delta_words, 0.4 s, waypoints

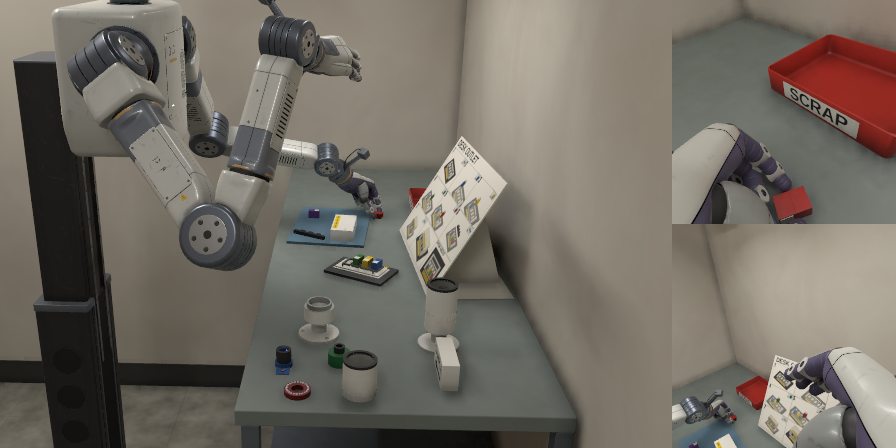R -29 207 1363, -19 63 75, 84 -28 45, 96, tips 15 -12 123, 21 106 124, 4 106 125, -13 107 122, -28 104 102. L 126 685 1980, 44 87 -22, -43 -1 -90, 15, tips 15 -26 124, 16 -68 125, 6 -43 74, -10 -41 66, -21 -40 60. Base. Camera 700, 1 34 94, 100 -2 0

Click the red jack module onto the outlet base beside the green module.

R right 0 L down 1 near 1 close 15t501482496i502517496m500500497r500500497l500500497
